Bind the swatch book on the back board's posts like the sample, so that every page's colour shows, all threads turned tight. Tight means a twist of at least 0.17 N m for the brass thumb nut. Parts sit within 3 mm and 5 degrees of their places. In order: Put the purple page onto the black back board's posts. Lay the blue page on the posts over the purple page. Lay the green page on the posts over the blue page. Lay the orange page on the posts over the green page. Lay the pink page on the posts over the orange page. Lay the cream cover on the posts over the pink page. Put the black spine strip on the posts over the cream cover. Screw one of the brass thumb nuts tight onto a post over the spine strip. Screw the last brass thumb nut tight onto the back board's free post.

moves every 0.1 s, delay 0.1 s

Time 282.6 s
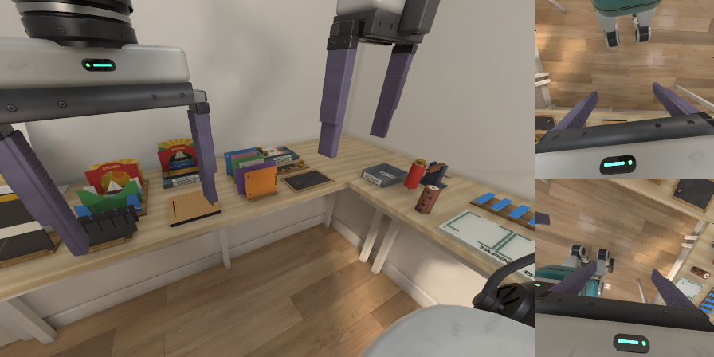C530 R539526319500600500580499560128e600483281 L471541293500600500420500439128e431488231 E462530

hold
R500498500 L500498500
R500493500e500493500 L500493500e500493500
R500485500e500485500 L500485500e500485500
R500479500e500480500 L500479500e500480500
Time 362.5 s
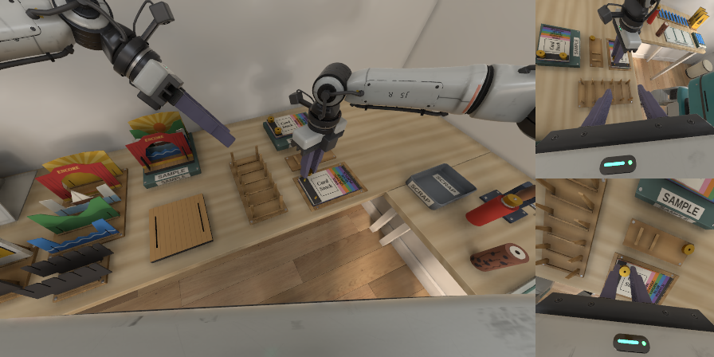C554 R536615337500600500583500556024e598532298 L484572328566574488532458415060e393518278 E498554

R500505500500496500500
hold
R500500501500500500500
hold
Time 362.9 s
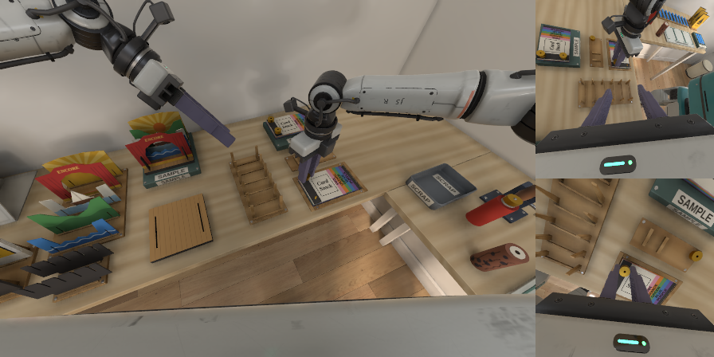C554 R535618335500600500578500562024e597533298 L484572328566574488532458415060e393518278 E498554

R500500500
R500502500
R500504500
R500505500
R500504500
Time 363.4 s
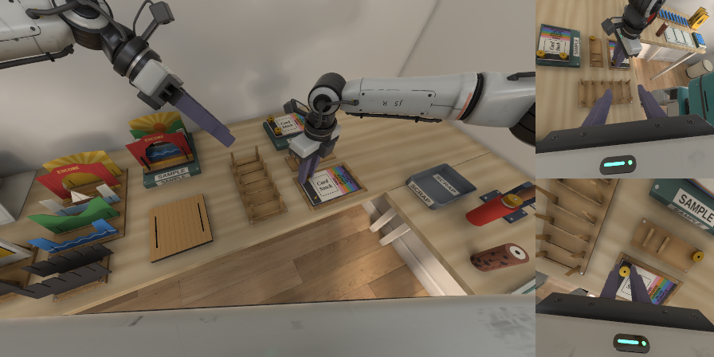C554 R535619335500600500578500562024e597534298 L484572328566574488532458415060e393518278 E498554

R500504500
R500504500
hold
R500502500
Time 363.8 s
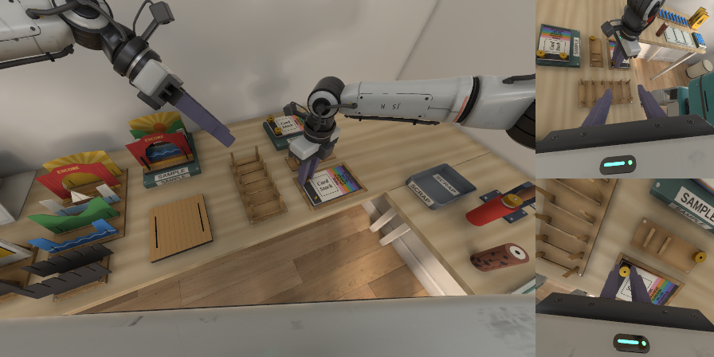C554 R535620336500600500578500562024e597535298 L484572328566574488532458415060e393518278 E498554

hold
hold
R500502499500517500500
R499502499500536500500
R499502500500547500500
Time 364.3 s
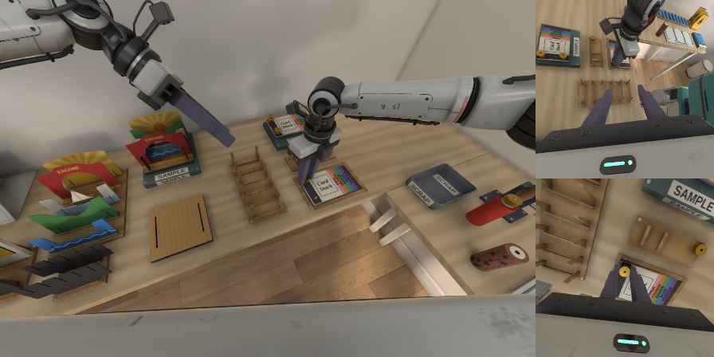C554 R535620336500600500588500547024e597535298 L484572328566574488532458415060e393518278 E498554

R499502500500553500500e500498500
R499502500500555500500
R499502500500555500500
R499502500500555500500
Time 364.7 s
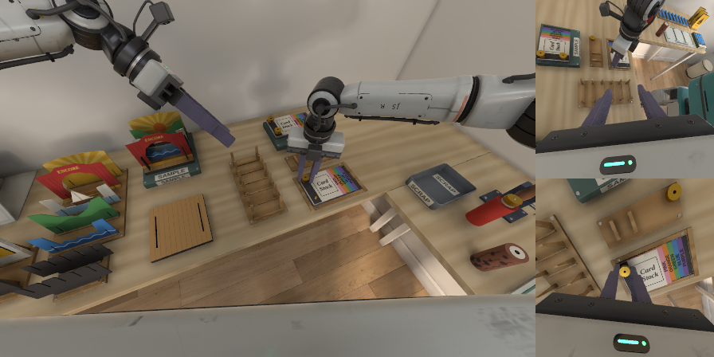C554 R535620336500600500596500471024e597534298 L484572328566574488532458415060e393518278 E498554

R500502500500556500500
R500502500500556500500e500499500
R500502500500555500500
R500502500500555500500
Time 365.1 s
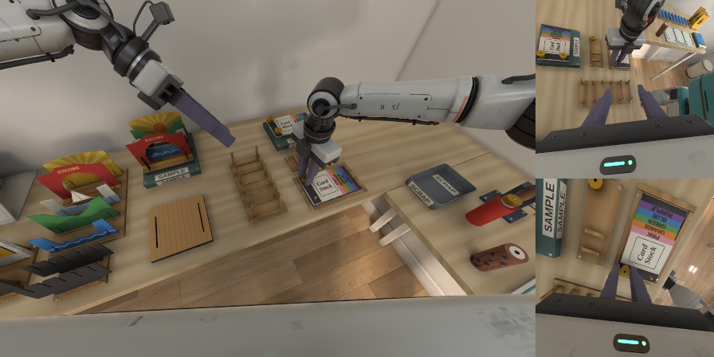C554 R535621336500600500542500409024e597535298 L484572328566574488532458415060e393518278 E498554

R500502500500556500500
R500502500500556500500e499498501
R500502500500555501500
R500502500500555500500
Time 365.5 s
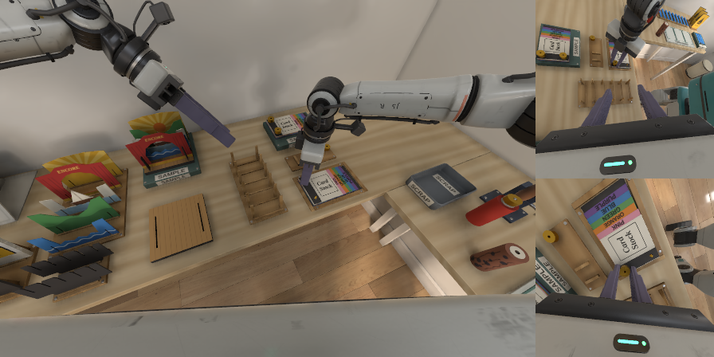C554 R535620336500600500461500408024e596534298 L484572328566574488532458415060e393518278 E498554

R500502500500556500500
R500502500500556500500
R500502500500555500500
R500502500500555500500
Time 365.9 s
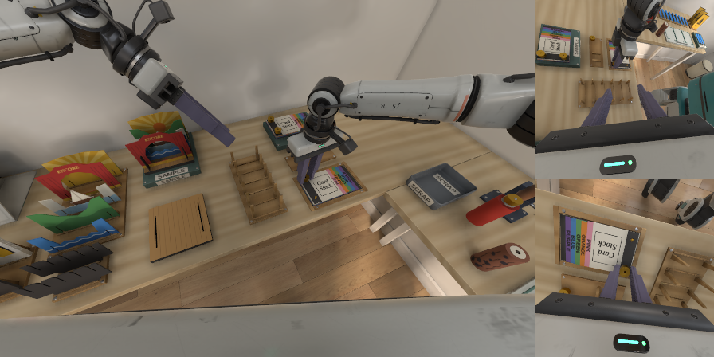C554 R535620336500600500406500467024e597534298 L484572328566574488532458415060e393518278 E498554

R500502500500556500500e500498500
R501502500500556500500
R501502500500555500500
R501502500500555500500
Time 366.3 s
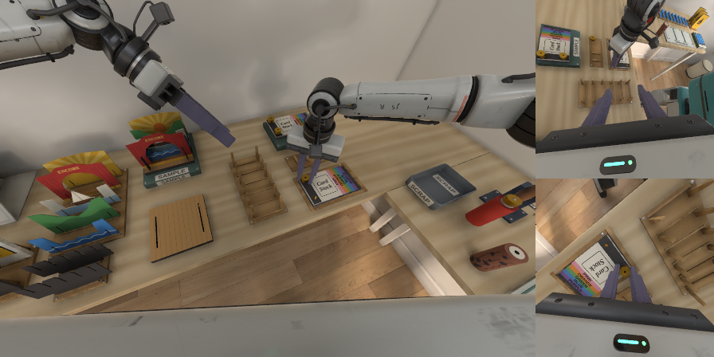C554 R535621336500600500412500548024e596534298 L484572328566574488532458415060e393518278 E498554

R501502500500555500500
R501502500500550501500
R501502499500542500500e501498500
R501502499500525500500
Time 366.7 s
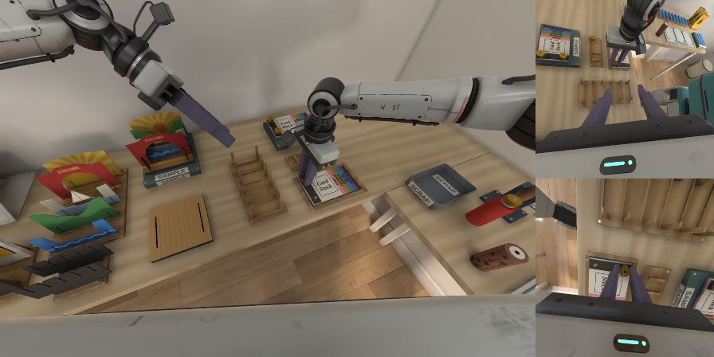C554 R535621336500600500471500596024e597535298 L484572328566574488532458415060e393518278 E498554

R501502499500509500500
hold
hold
R501502499500500500511
hold
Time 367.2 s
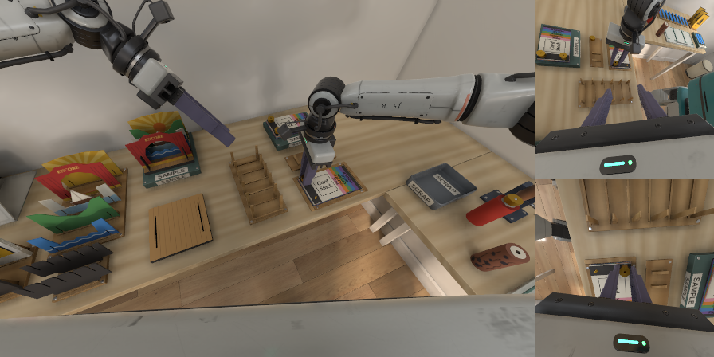C554 R535620336500600501485499599024e597534298 L484572328566574488532458415060e393518278 E498554

hold
hold
R500500501500497500500
R500499501500482500500
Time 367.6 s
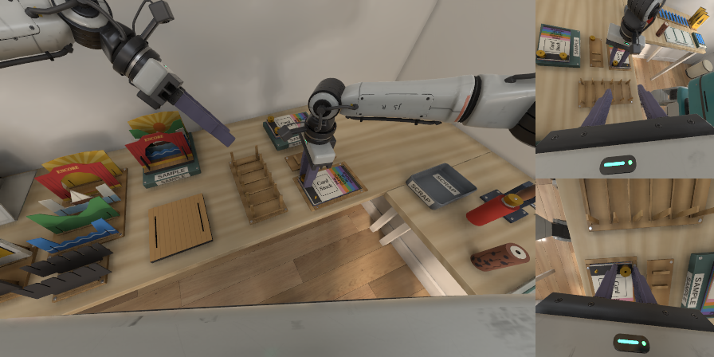C554 R535621335500600500485500599035e597534298 L484572328566574488532458415060e393518278 E498554

R499499500500465500500
R500500500500454500500
R500500500500448500500
R500500500500446500500
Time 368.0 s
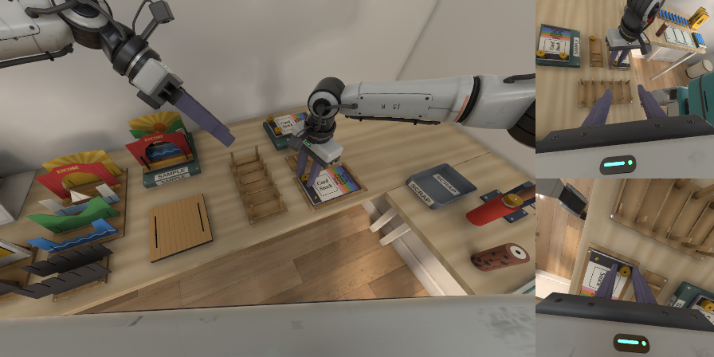C554 R535621336500600500435500576035e597534298 L484572328566574488532458415060e393518278 E498554

R500500500500445500500e500498500
R500500500500445500500
R500500500501445500500
R500500500501445500500
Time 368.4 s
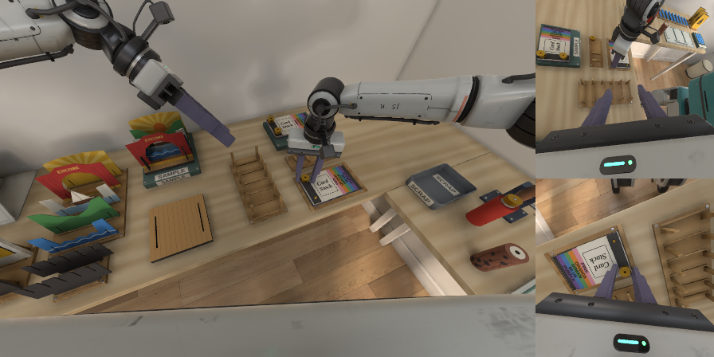C554 R535621336500600500400500503035e596534298 L484572328566574488532458415060e393518278 E498554

R500500500500445500500
R500500500500445500500
R500500500500445500500e499496501
R500500500500446500500
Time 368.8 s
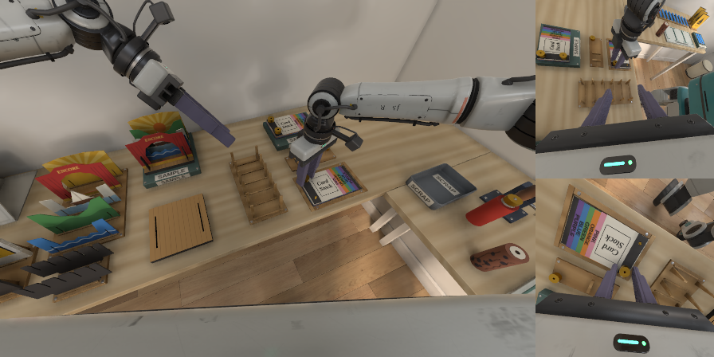C554 R535621335500600500431500427035e597535298 L484572328566574488532458415060e393518278 E498554

R500500500500446500500
R500500500500445500500
R500500500500445500500
R500500500500445500500
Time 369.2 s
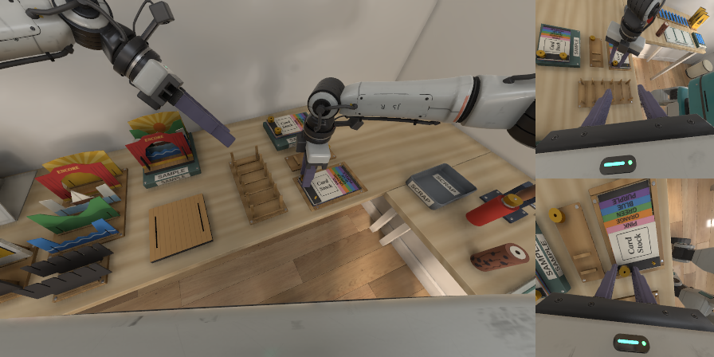C554 R535621335500600500507500400035e597534298 L484572328566574488532458415060e393518278 E498554

R500500500500445500500
R500500500500445500500
R500500500500445500500e500499500
R500500500500445500500
